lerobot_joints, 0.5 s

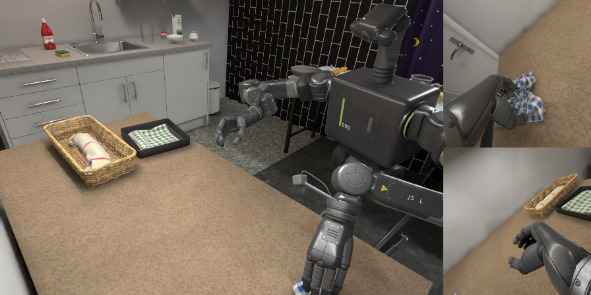R joints 67 60 -63 135 14 -63 145, 526 -139 171, 57 73 -37, 79 -61 0, 30, tips 15 24 124, 21 69 125, 4 69 125, -13 70 121, -28 72 109. L joints 85 54 -74 106 46 -92 73, 562 313 69, -1 8 -100, -88 -47 -3, 50, tips 15 -14 124, 21 -79 125, 4 -79 125, -13 -80 121, -27 -82 109. Torso joints 195. Base. Camera 937 552 603, -42 -76 -50, -88 47 4
{"right_j1.pos": 67.3, "right_j2.pos": 59.7, "right_j3.pos": -63.4, "right_j4.pos": 135.2, "right_j5.pos": 13.8, "right_j6.pos": -63.3, "right_j7.pos": 145.3, "right_grip.pos": 31, "right_thumb_x.pos": 14.7, "right_thumb_y.pos": 24.5, "right_thumb_z.pos": 124.1, "right_index_x.pos": 21.1, "right_index_y.pos": 69.3, "right_index_z.pos": 125.4, "right_middle_x.pos": 4.0, "right_middle_y.pos": 69.0, "right_middle_z.pos": 125.4, "right_ring_x.pos": -12.6, "right_ring_y.pos": 69.9, "right_ring_z.pos": 121.5, "right_little_x.pos": -27.6, "right_little_y.pos": 71.6, "right_little_z.pos": 109.4, "left_j1.pos": 85.3, "left_j2.pos": 54.4, "left_j3.pos": -73.9, "left_j4.pos": 105.5, "left_j5.pos": 45.7, "left_j6.pos": -91.5, "left_j7.pos": 73.2, "left_grip.pos": 52, "left_thumb_x.pos": 15.2, "left_thumb_y.pos": -14.4, "left_thumb_z.pos": 124.1, "left_index_x.pos": 21.3, "left_index_y.pos": -79.3, "left_index_z.pos": 125.3, "left_middle_x.pos": 3.7, "left_middle_y.pos": -79.5, "left_middle_z.pos": 125.1, "left_ring_x.pos": -12.6, "left_ring_y.pos": -79.5, "left_ring_z.pos": 121.4, "left_little_x.pos": -27.2, "left_little_y.pos": -81.8, "left_little_z.pos": 109.4, "t1.pos": 194.8, "forward.pos": 0.0, "left.pos": 0.0, "turn_left.pos": 0.0}

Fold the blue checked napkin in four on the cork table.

{"right_j1.pos": 67.1, "right_j2.pos": 59.7, "right_j3.pos": -63.5, "right_j4.pos": 135.1, "right_j5.pos": 13.6, "right_j6.pos": -63.3, "right_j7.pos": 145.3, "right_grip.pos": 31, "right_thumb_x.pos": 14.8, "right_thumb_y.pos": 24.3, "right_thumb_z.pos": 124.2, "right_index_x.pos": 21.1, "right_index_y.pos": 69.3, "right_index_z.pos": 125.4, "right_middle_x.pos": 4.0, "right_middle_y.pos": 69.1, "right_middle_z.pos": 125.4, "right_ring_x.pos": -12.6, "right_ring_y.pos": 69.9, "right_ring_z.pos": 121.4, "right_little_x.pos": -27.7, "right_little_y.pos": 71.7, "right_little_z.pos": 109.4, "left_j1.pos": 84.6, "left_j2.pos": 56.2, "left_j3.pos": -74.6, "left_j4.pos": 105.3, "left_j5.pos": 47.4, "left_j6.pos": -87.2, "left_j7.pos": 71.7, "left_grip.pos": 52, "left_thumb_x.pos": 15.3, "left_thumb_y.pos": -14.4, "left_thumb_z.pos": 124.1, "left_index_x.pos": 21.3, "left_index_y.pos": -79.4, "left_index_z.pos": 125.2, "left_middle_x.pos": 3.7, "left_middle_y.pos": -79.5, "left_middle_z.pos": 125.0, "left_ring_x.pos": -12.2, "left_ring_y.pos": -79.1, "left_ring_z.pos": 121.4, "left_little_x.pos": -27.1, "left_little_y.pos": -82.0, "left_little_z.pos": 109.3, "t1.pos": 195.5, "forward.pos": 0.0, "left.pos": -0.1, "turn_left.pos": 0.0}
